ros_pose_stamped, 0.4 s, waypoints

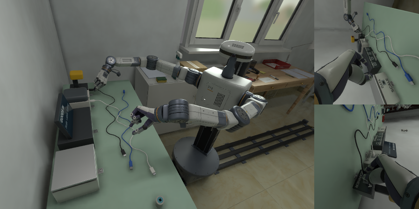R 623 -647 49, 64 -30 -71, 42 91 0, 0, tips 16 38 125, 18 54 126, 7 43 69, -9 40 62, -21 40 56. L 749 -90 170, 64 -30 -71, 42 91 0, 17, tips 15 -25 124, 15 -69 125, 6 -44 74, -10 -40 66, -22 -39 59. Base. Camera 1059 264 638, -64 -51 -58, -68 73 11
right_pose: {position: {x: 0.6230, y: -0.6466, z: 0.0495}, orientation: {x: 0.197, y: 0.902, z: -0.083, w: 0.375}}
right_gripper: {position: 0.0000}
right_thumb: {thumb_x: 0.0158, thumb_y: 0.0383, thumb_z: 0.1252}
right_index: {index_x: 0.0178, index_y: 0.0535, index_z: 0.1263}
right_middle: {middle_x: 0.0066, middle_y: 0.0432, middle_z: 0.0694}
right_ring: {ring_x: -0.0095, ring_y: 0.0399, ring_z: 0.0618}
right_little: {little_x: -0.0208, little_y: 0.0401, little_z: 0.0560}
left_pose: {position: {x: 0.7489, y: -0.0898, z: 0.1695}, orientation: {x: 0.198, y: 0.902, z: -0.085, w: 0.374}}
left_gripper: {position: 0.0168}
left_thumb: {thumb_x: 0.0150, thumb_y: -0.0246, thumb_z: 0.1241}
left_index: {index_x: 0.0154, index_y: -0.0691, index_z: 0.1254}
left_middle: {middle_x: 0.0062, middle_y: -0.0437, middle_z: 0.0743}
left_ring: {ring_x: -0.0099, ring_y: -0.0401, ring_z: 0.0658}
left_little: {little_x: -0.0217, little_y: -0.0389, little_z: 0.0593}
base: {forward: 0.0000, left: 0.0000, turn_left: 0.000}

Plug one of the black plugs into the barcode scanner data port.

right_pose: {position: {x: 0.6268, y: -0.6512, z: 0.0498}, orientation: {x: 0.197, y: 0.902, z: -0.083, w: 0.374}}
right_thumb: {thumb_x: 0.0162, thumb_y: 0.0500, thumb_z: 0.1218}
right_index: {index_x: 0.0186, index_y: 0.0420, index_z: 0.1227}
right_middle: {middle_x: 0.0066, middle_y: 0.0432, middle_z: 0.0654}
right_ring: {ring_x: -0.0095, ring_y: 0.0399, ring_z: 0.0589}
right_little: {little_x: -0.0210, little_y: 0.0401, little_z: 0.0534}
left_pose: {position: {x: 0.7491, y: -0.0900, z: 0.1693}, orientation: {x: 0.198, y: 0.902, z: -0.085, w: 0.374}}
left_gripper: {position: 0.0166}
left_thumb: {thumb_x: 0.0148, thumb_y: -0.0247, thumb_z: 0.1241}
left_index: {index_x: 0.0150, index_y: -0.0688, index_z: 0.1255}
left_middle: {middle_x: 0.0058, middle_y: -0.0438, middle_z: 0.0736}
left_ring: {ring_x: -0.0101, ring_y: -0.0406, ring_z: 0.0660}
left_little: {little_x: -0.0211, little_y: -0.0388, little_z: 0.0598}
